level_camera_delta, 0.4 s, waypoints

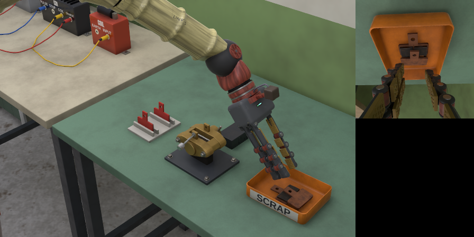R 203 817 1007, 46 79 -41, 67 0 74, 34. Camera 1752, -2 56 83, 100 4 0

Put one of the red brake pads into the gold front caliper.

R490447510502506502496
